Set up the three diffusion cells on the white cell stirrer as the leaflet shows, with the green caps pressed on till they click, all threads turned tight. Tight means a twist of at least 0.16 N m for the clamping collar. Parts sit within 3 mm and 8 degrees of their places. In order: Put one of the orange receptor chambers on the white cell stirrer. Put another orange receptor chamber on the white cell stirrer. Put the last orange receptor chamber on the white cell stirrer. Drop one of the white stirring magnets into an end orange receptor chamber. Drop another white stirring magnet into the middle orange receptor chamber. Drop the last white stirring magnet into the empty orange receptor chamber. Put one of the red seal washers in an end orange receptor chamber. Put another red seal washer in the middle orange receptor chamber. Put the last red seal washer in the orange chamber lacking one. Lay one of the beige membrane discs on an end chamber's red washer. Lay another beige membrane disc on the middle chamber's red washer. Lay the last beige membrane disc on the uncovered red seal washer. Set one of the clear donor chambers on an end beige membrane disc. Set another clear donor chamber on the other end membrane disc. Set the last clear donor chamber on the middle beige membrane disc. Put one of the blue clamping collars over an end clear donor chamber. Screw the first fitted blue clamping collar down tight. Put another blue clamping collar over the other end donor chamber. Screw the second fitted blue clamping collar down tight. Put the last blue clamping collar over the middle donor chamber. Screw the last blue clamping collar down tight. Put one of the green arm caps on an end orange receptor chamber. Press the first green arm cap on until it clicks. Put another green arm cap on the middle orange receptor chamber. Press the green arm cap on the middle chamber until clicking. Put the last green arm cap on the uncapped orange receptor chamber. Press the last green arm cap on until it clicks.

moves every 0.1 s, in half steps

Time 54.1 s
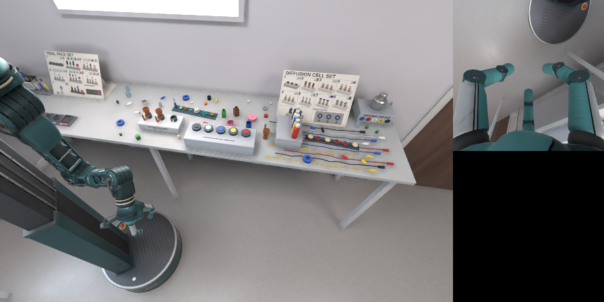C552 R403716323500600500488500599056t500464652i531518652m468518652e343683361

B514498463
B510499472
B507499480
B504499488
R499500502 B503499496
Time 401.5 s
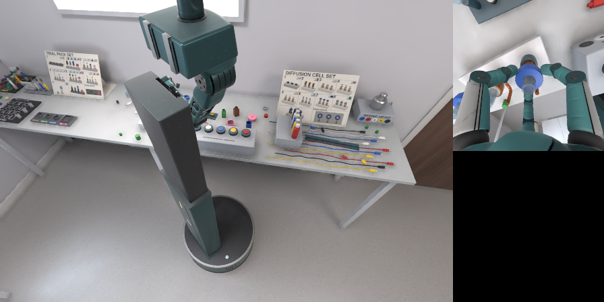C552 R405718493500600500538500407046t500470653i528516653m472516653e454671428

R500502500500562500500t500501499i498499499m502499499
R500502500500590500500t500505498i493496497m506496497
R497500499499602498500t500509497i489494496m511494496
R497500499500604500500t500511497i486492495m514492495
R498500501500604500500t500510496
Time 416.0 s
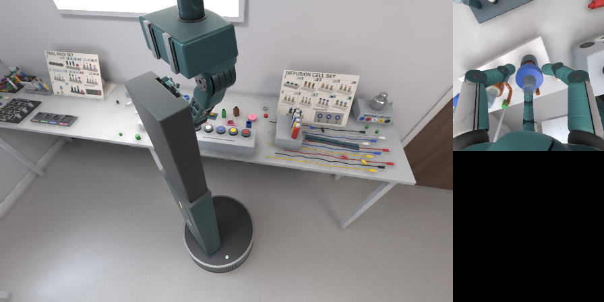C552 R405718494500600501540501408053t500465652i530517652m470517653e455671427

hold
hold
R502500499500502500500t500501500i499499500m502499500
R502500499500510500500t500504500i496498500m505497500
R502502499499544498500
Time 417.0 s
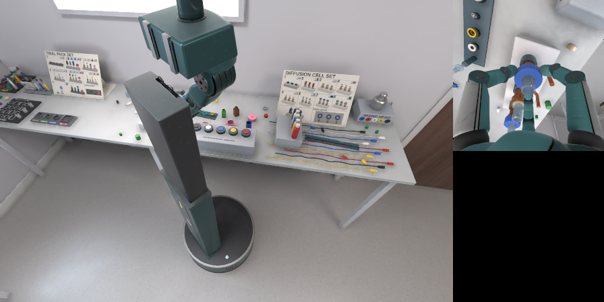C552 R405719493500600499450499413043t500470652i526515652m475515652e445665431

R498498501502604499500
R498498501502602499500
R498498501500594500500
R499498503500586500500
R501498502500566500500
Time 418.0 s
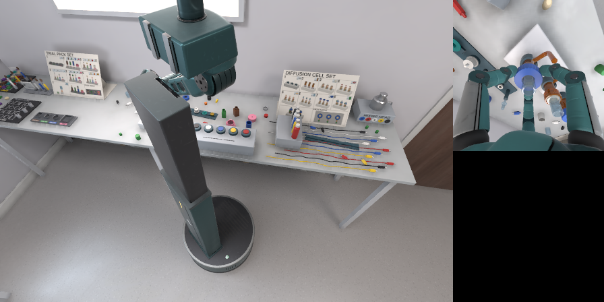C552 R405719493500600500401500487042t500470652i526515652m475514652e432643446

R500500500
hold
Rt500504499i494496498m506496498
R500500500500498500500t500499500i500500501m501500500
R500500500500496500500i501500500m499500500
R500500500500494500500t500499500i501501500m499501500
R500500500500494500500t500498500i502501500m498501500
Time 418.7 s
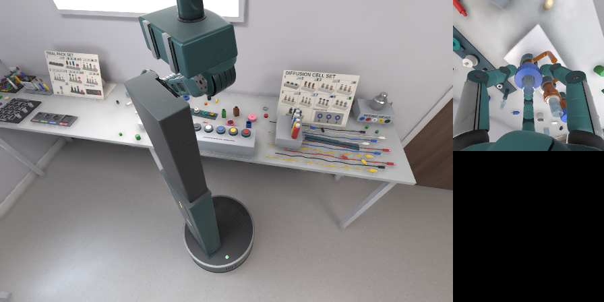C552 R405719494500600500401500485046t500468652i527516653m473515653e432643445

R502500499500496500500i502501500
R502500499500478500500
R500500500500444500500m498501500
R499500498500416500500m498501500
R501500497500404500500t500499500
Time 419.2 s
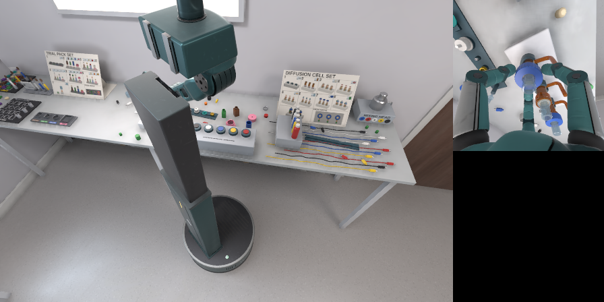C552 R405719494500600500413500451051t500466652i529517653m471517653e437653439

R502500499500400500500i501500500
R502500499500400500500
R503500501501400502500
R503500501501398502500
R500500500500398500500m499500500
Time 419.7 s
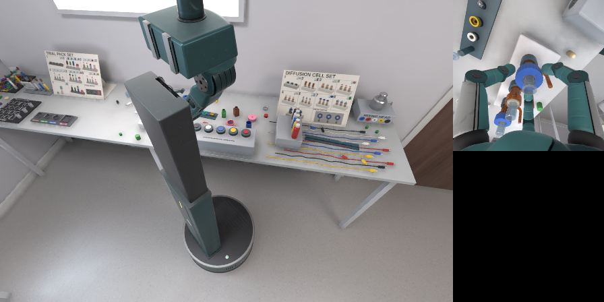C552 R405719493500600500484499401052t500465652i530517653m470517653e448668429

R502500499500400500500
R502500499501414502500
R501500502503450501500
hold
hold
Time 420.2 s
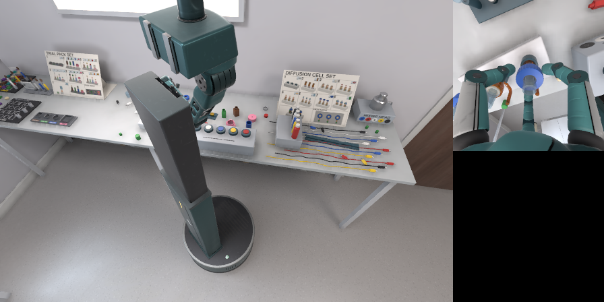C552 R405719494500600501541501409053t500465652i530517653m470517653e455671427

hold
R502500499
Rt500501501i498499500m502499500
R502500499498502501500t500504501i495497500m505497500
R500500500498506501500t500505500
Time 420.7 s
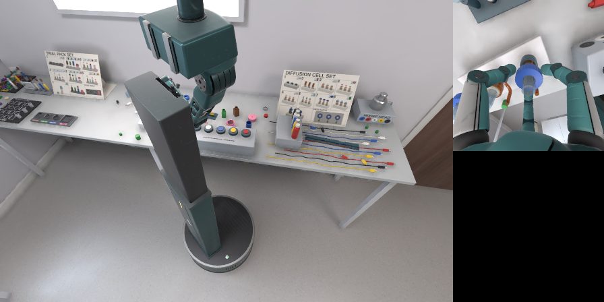C552 R405719493500600500539500408047t500468653i528516653m472516653e455671427

R500500500499536498500t500506500i495497500m505497500
R500500500499574498500t500502499i498499499m502499499
R498500501500596500500t500504498i494496497m507496497
R498500501502602499500t500508497i489494495m512493495
R498500501502604499500t500511496i486492494m514492494
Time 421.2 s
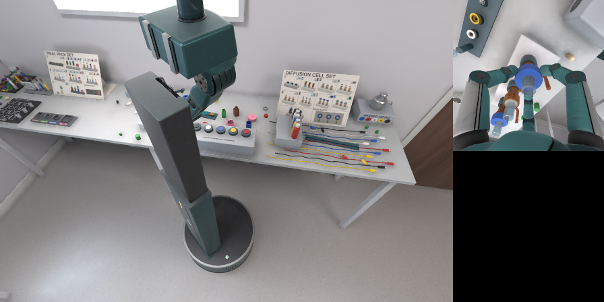C552 R405719493500600500471500404044t500470652i526515652m474515652e448667430

R498498501500604500500
R498498501500604500500t500510497
R498498501500602500500
R498498501500596500500
R498498501500590500500
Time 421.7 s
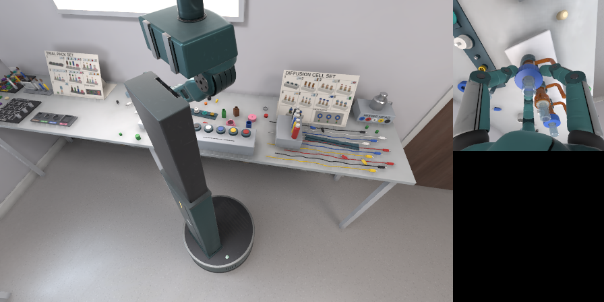C552 R405719493500600500407500463043t500471652i526515652m474515652e436653440

R498498501500572500500
R500498500500540500500
hold
hold
Rt500509497i489494496m511494496
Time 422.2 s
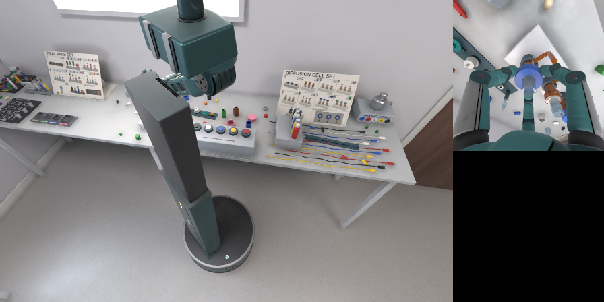C552 R405719493500600500401500487043t500471652i526515652m474515652e432643446

R498498501498496501500t500504499i495497499m505497499
Rt500499500i501500500m499500500
R500500500500494500500t500499500
Rt500498500i501501500m499501500
R499500498500490500500t500498500i502501500m498501500
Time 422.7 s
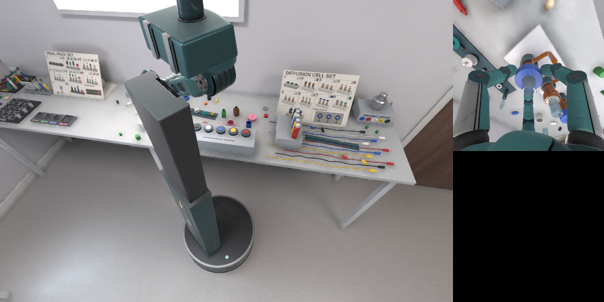C552 R405719494500600500401500483048t500468653i528516652m472516653e432644445

R499500498500460500500t500497500
R500500500501428502500t500498500
R502502499501408502500
R502500499500402500500
R501500497500400500500
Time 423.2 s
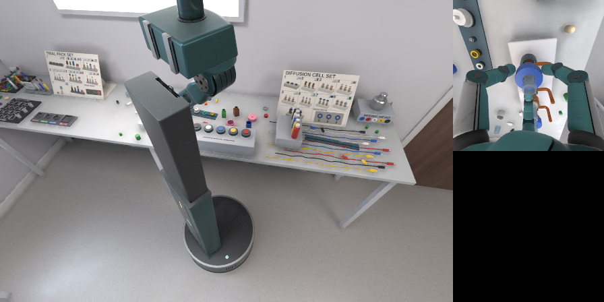C552 R405719494500600499435499424051t500466653i529517652m471517653e440659436

R502500499500398500500m499500500
R503500501500400500500i501500500
R503500501500400500500t500499500
R502500499501398502500
R502500499501402502500
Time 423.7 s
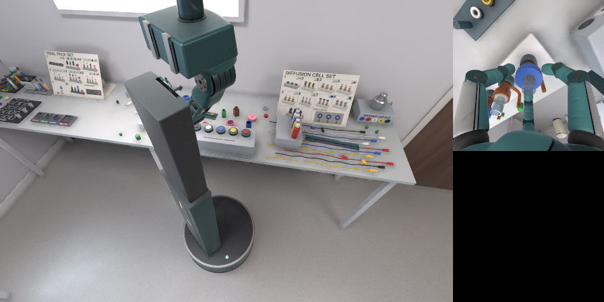C552 R405719493500600499520499402053t500465653i530517653m470517653e451670428

R501500502503432501500
R501500502503470501500
R500500500500494500500
hold
Rt500502500i498499500m502499500
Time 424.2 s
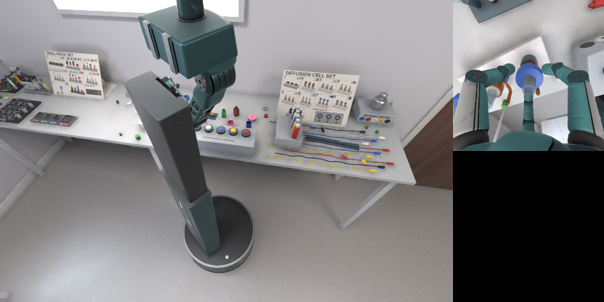C552 R405719494500600500540500408053t500465653i530517653m470517653e455671428

R502500499500502500500t500505500i496497500m505497500
R502500499500506500500t500505500
R502500499500536500500t500505500i496497500m505497500
R500500500499574498500i500500499m501500499
R498502501500596500500t500504498i495497498m506496497
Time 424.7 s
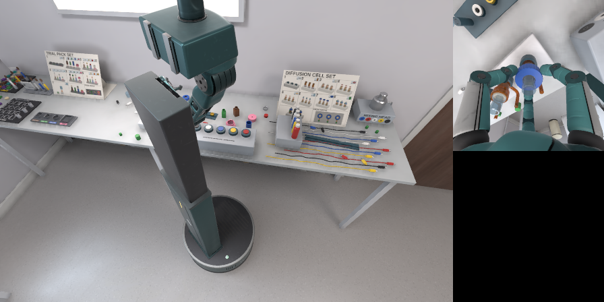C552 R405719493500600500507500400046t500470653i528516653m473516653e452670428

R498502501500602500500t500507497i490494496m511493495
R498500501500604500500t500510496i486492495m515492494
R498498501500604500500m514492495
R498498501500604500500
R498498501500604500500
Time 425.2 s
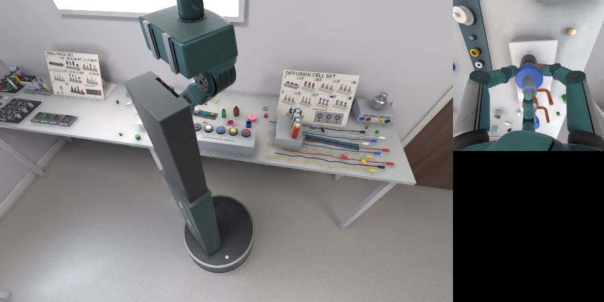C552 R405719493500600500425500434043t500471652i526515652m474515652e441660435

R498498501499596498500
R498498501499588498500
R498498501500572500500
R500498500500542500500
hold
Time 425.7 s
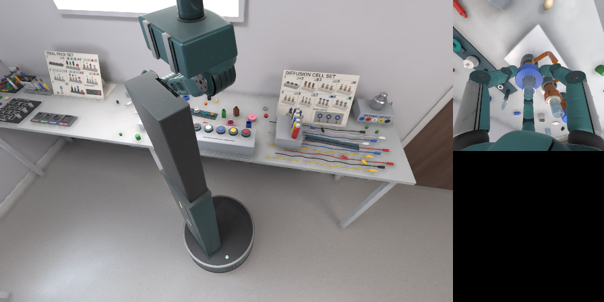C552 R405719493501600500401501487043t500471652i526515652m474515652e432642446

hold
R500498500499498503500t500508498i489494496m512494496
R498498501499496503500t500503499i495497499m505497499
R500500500500494500500t500499500i501500500m499500500
Rt500499500
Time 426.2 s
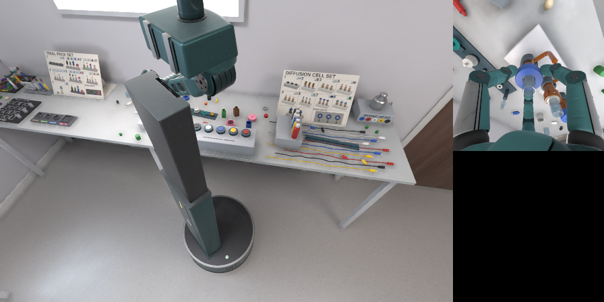C552 R405719494500600500401500484046t500470652i528516653m473516653e432643446

R499500498500496500500t500498500i501501500m499501500
R499500498500490500500t500498500i502501500m498501500
R500500500500460500500t500498500
R500500500500428500500
R502502499500408500500
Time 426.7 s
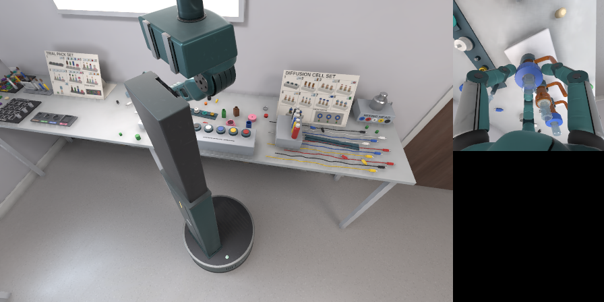C552 R405719494500600499413500451051t500467652i530517653m471517653e436651441

R501500497501402502500t500499500m499501500
R502500499501400502500
R502500499500398500500t500499500
R503500501502400499500
R502500499500398500500
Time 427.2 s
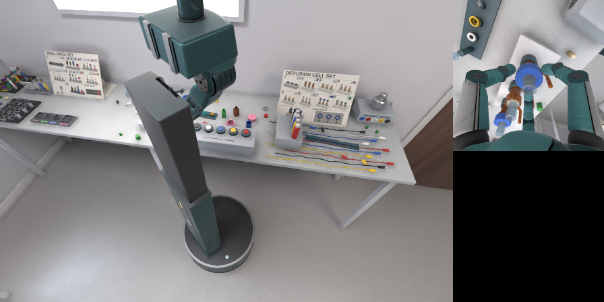C552 R405719493500600500483500401052t500466652i530517653m470517653e447666430

R502500499500398500500
R501500502501402502500
R501500502501432502500
R501500502501470502500
R500500500500494500500
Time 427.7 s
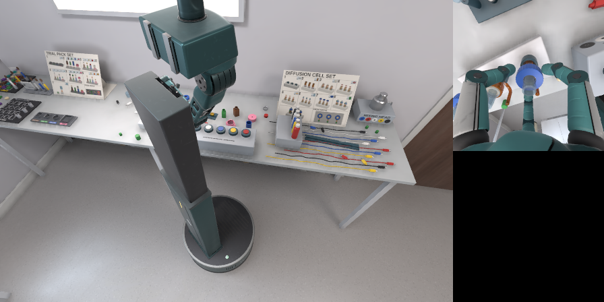C552 R405719494499600500541500409052t500466652i530517653m470517653e455671428

hold
Rt500501500i498499500m503499499
R502500499500502500500t500505500i496497500m505497499
R502500499500506500500
R502500499500536500500t500505500i495497500m504498500
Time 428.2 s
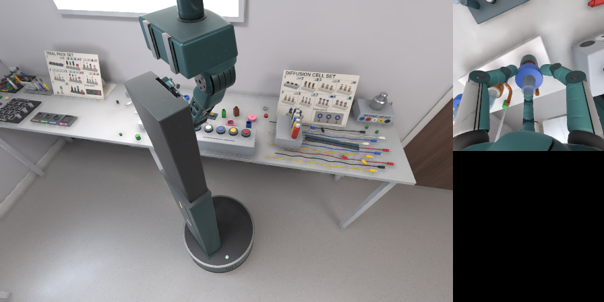C552 R405719493500600500537500407046t500470652i527516653m473516652e455671427

R500500500499574498500t500501500i499499500m501500500
R498500501499596498500t500504499i495497498m505497498
R498500501500602500500t500507497i490494496m510494496
R498500501500604500500t500510496i486492494m513492494
R498500501500604500500
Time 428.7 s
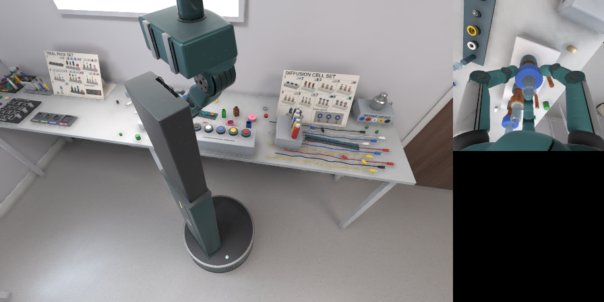C552 R405719493500600499453499411042t500471652i526515652m474515652e446665431

R498498501502604499500m512493496
R497498499502602499500
R498498501500596500500i488493495
R498498501498588501500
R498498501498572501500
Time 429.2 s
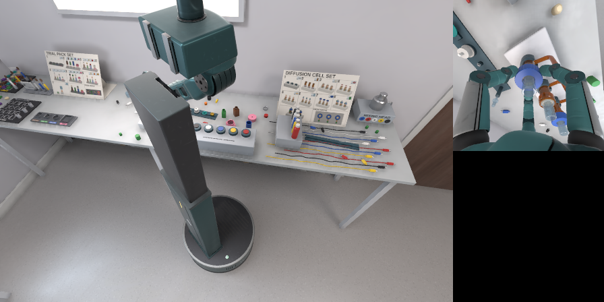C552 R405719493500600500403500475042t500471652i526515652m474515652e435649442

R498498501500542500500
R498498501500516500500
hold
hold
R500498500498498501500t500506498i492496497m508495497
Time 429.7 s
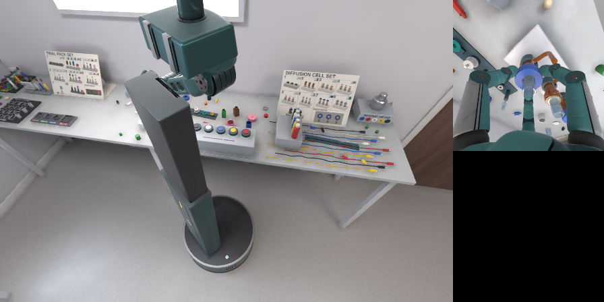C552 R405719493500600500401500487043t500471652i526515652m474515652e432642446

R500498500498496501500t500501500i498499500m502499500
R500500500500496500500t500499500i501500500m499500500
R500500500501494502500t500499500i501501500m499501500
Rt500498500i501501500m499501500
R502500499500490500500t500498500i502501500m498501500
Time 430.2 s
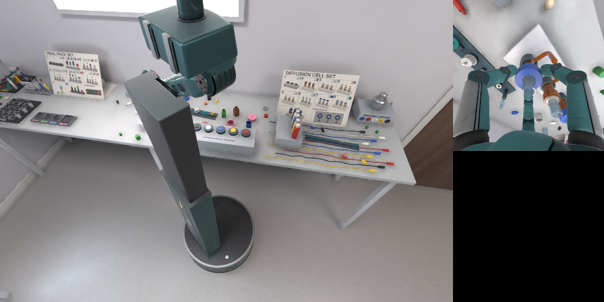C552 R405719494499600500401499483048t500468652i528516652m472516653e433644445

R500500500500462500500t500498500
R500502500500432500500
R501502497500412500500
R501500497502404499500
R502500499502400499500
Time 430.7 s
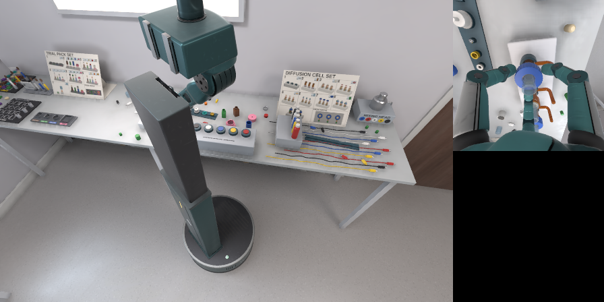C552 R405719493500600500433500425051t500467652i529517653m471517653e440659436

R502500499500398500500t500499500
R502500499500398500500m499500500
R502500499500398500500t500499500i501500500
R501500502501400502500
R501500502501402502500
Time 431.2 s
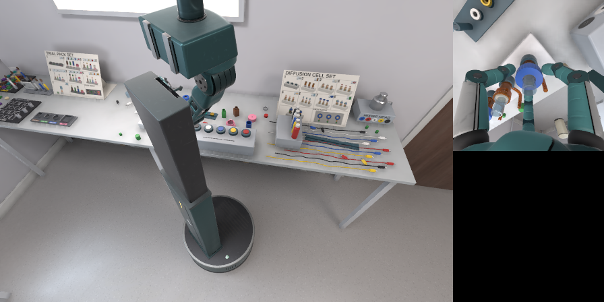C552 R405719493500600500517500402052t500466652i530517653m470517653e451670428

R501498502501428502500
R501498502500466500500
hold
hold
R501502497500502500500t500501500i499499500m502499500
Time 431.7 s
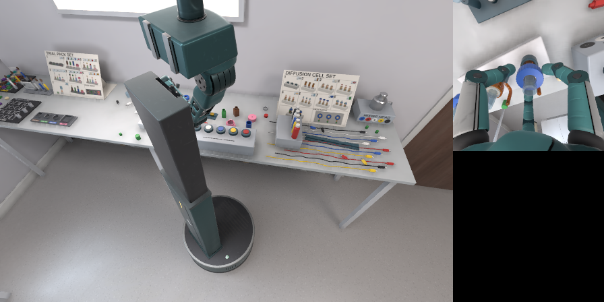C552 R405719494500600500540500408052t500466652i530517653m470517653e454671428

R502502499500510500500t500505500i495497500m505497500
R502500499500544500500
R502500499500580500500t500505500i495497500m505497500
R499500498500598500500t500501500i498499499m503498499
R498500501499602498500t500504499i494497498m507496497
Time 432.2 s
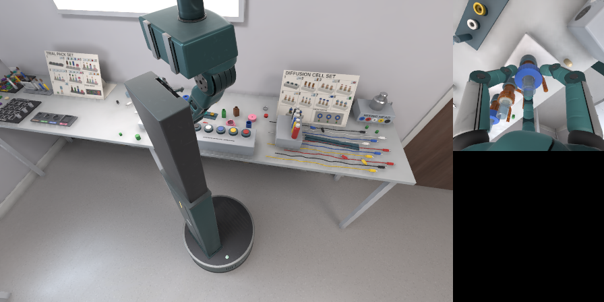C552 R405719493500600500485500401045t500469653i527515653m473515653e450669428

R497500502499604498500t500508497i489494496m512493495
R498500501500604500500t500510496i487493495m513492494
R498498501502604499500
R498498501500602500500
R498498501500594500500m512493495
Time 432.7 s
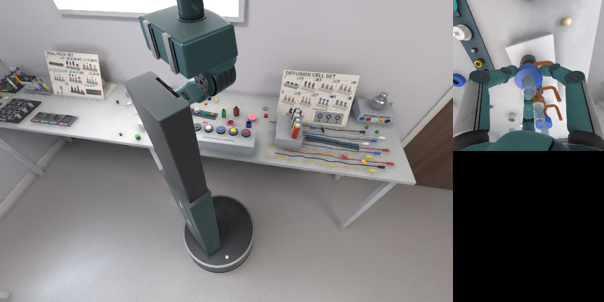C552 R405719493500600500413500451043t500470652i526515652m475515652e438656438

R498498501500586500500
R498498501500566500500
R500498500500536500500
hold
R500498500
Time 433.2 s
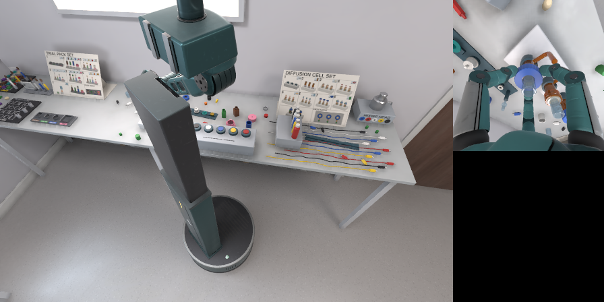C552 R405719493500600500401500488042t500470652i526515652m475515652e432642446

hold
hold
hold
R499498503
hold
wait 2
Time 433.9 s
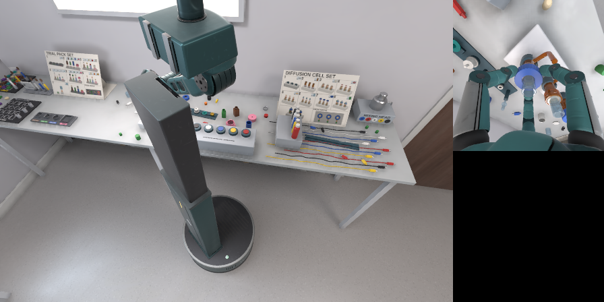C552 R405719493500600500401500487042t500470652i526515652m475515652e432641446

R498500501500498500500t500505499i494496498m507496498
R498500501500496500500t500501500i499500500m501500500
R500500500500496500500t500499500i501500500m499500500
R500500500501496502500t500499500i501501500m499501500
R500500500500494500500t500498500i502501500m499501500
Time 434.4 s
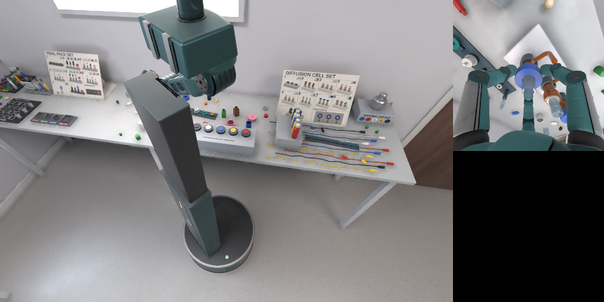C552 R405719494500600500401500484047t500468652i528516653m473516653e432643446

R500500500500488500500t500497500i502501500m498501500
R500500500500460500500
R502502499500430500500t500499499m499501499
R501500497500410500500
R501500497501402502500
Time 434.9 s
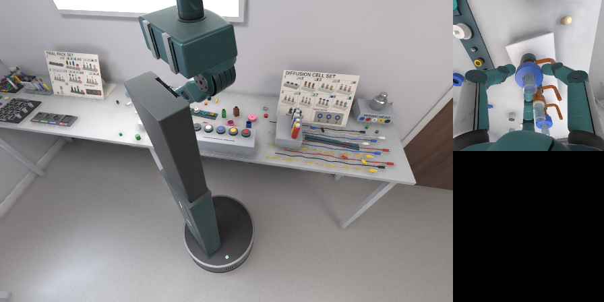C552 R405719494500600499422500437051t500466652i530517653m471517652e437655438

R502500499501400502500
R503500501500398500500
R503500501502398499500
R502500499500400500500
R502500499500400500500
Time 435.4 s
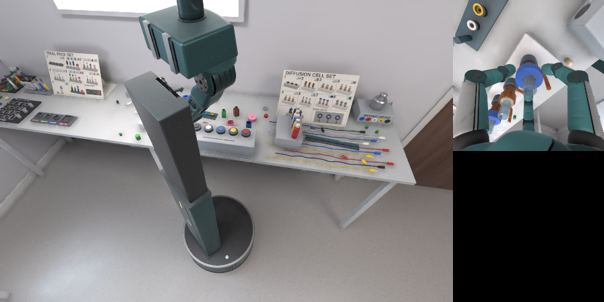C552 R405719494500600499501499400051t500466652i530517653m471517652e449668429

R501500502501402502500
R501500502501430502500t500500501m499501501
Ri501500500
R500500500500494500500m499500500
Rt500499500
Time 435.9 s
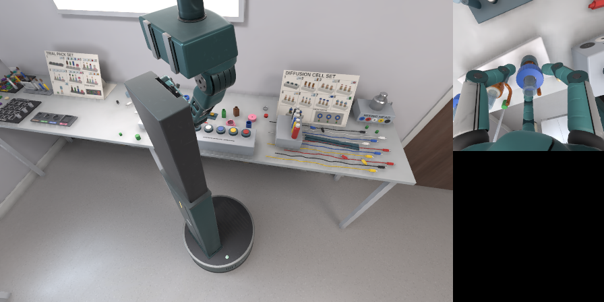C552 R405719494500600500540500409052t500466652i530517653m470517653e454671428

Rt500502500i498499500m502499500
R502500499500502500500t500505500i495497500m504497500
R502500499500506500500
R502500499500536500500t500505500i499500500m502499500
R500500500499574498500t500502500m500500499
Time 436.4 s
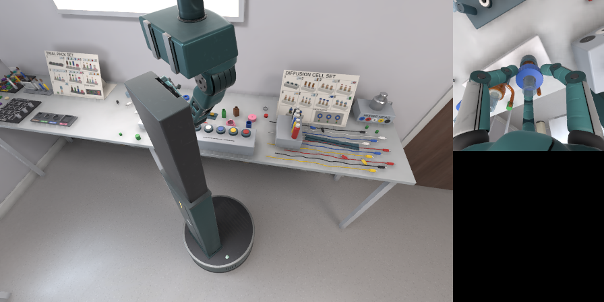C552 R405719494500600500524500403046t500471653i528516653m472516653e454671428

R498500501500598500500t500503499i493496498m506497498
R497500499500602500500t500507497i488493495m511494496
R498500501500604500500t500509496i485491494m514492495
R498498501500604500500
R498498501502604499500
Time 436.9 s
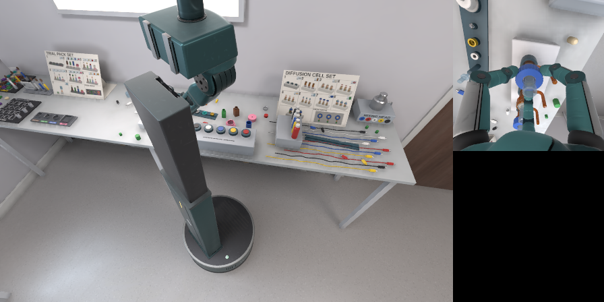C552 R405719493500600500438499421043t500472652i526515652m474515652e443663433

R497498502500602500500
R497498502500594500500
R498498501500584500500
R498498501500572500500
R498498501498544501500
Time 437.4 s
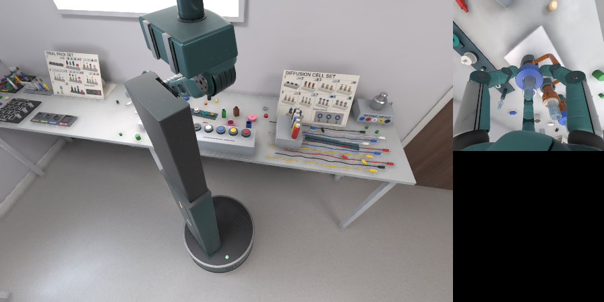C552 R405719493501600500401501484043t500472652i526515652m474515652e433645444

R497498502498518501500
hold
hold
hold
R497498502501498502500t500507498i490494497m509495497
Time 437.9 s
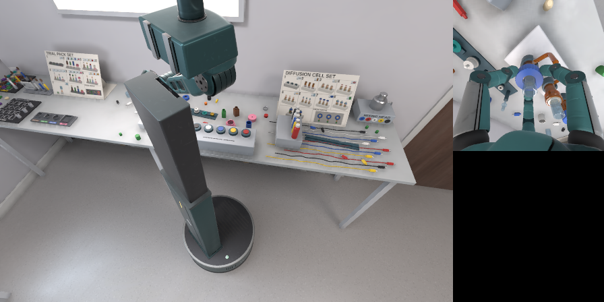C552 R406720493501600500401501487043t500472652i526515652m474515652e431640447

Rt500502499i497498499m503498499
R497498502499496503500t500499500i501500500m499500500
R497498502499496503500t500499500m499501500
R498498501501496502500t500499500i501501500m498501500
R499500498500490500500t500498500i502501500m498501500
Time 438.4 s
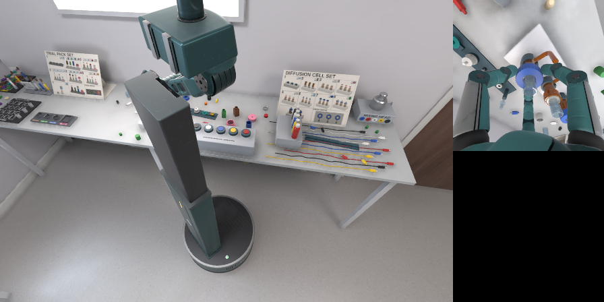C552 R405719494500600500401500483047t500469652i529517653m472516652e432643446

R499500498500462500500t500498500
R500500500500432500500
R501502497500412500500
R501500497500404500500
R502500499500400500500
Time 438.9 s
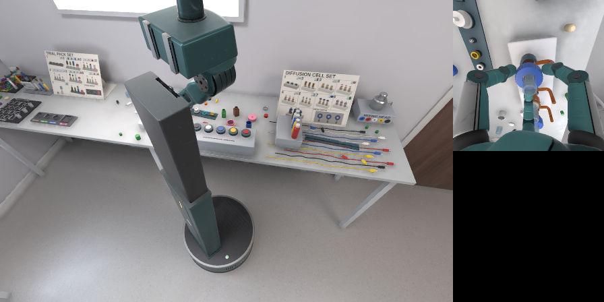C552 R405719494500600500433500425050t500468652i530517653m471517652e439658436

R503500501500398500500t500499500
R503500501500398500500
R502500499501400502500t500498500m499500500
R502500499501400502500
R502500499500400500500
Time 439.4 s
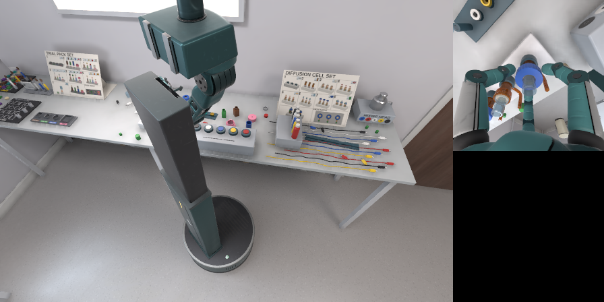C552 R405719493500600500517500402052t500466652i530517653m470517652e451670428

R501500502500426500500
hold
R501500502500492500500
hold
hold
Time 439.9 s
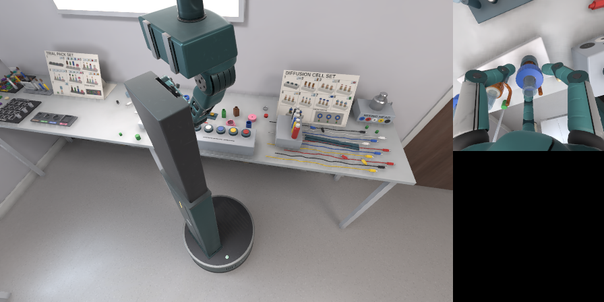C552 R405719494500600500541500409052t500465652i530517653m470517652e454671428

hold
hold
hold
R501502497
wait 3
R502500499500502500500t500503500i496498500m503498500
